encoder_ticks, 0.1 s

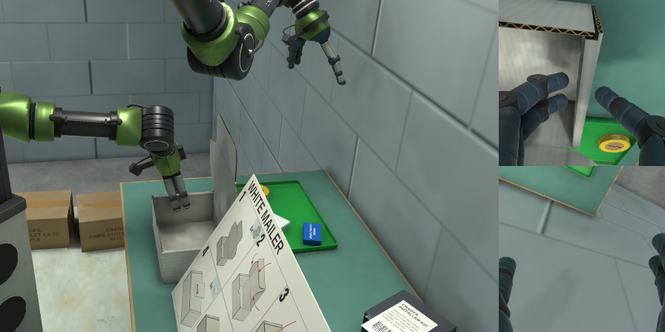R joints -7 39 71 -45 -108 -73, 723 -233 1161, 29 -9 -95, 32 95 1, 126, tips 0 -75 146, 12 74 147, -12 74 147. L joints -48 -1 84 -42 -74 -75, 422 -48 888, 17 -19 -97, 74 68 0, 25, tips 0 21 146, 12 -21 147, -12 -21 147. Torso joints 814. Base. Camera -507 -685 1585, 79 39 -47, 47 -88 6
1966,2497,2857,1531,814,1213,126,0,-75,146,12,74,147,-12,74,147,1505,2041,3004,1569,1209,1191,25,0,21,146,12,-21,147,-12,-21,147,814,0,0,2048

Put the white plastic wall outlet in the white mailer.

1966,2497,2857,1531,814,1213,126,0,-75,146,12,74,147,-12,74,147,1505,2041,3005,1569,1208,1191,15,0,17,146,12,-16,147,-12,-16,147,814,0,0,2048
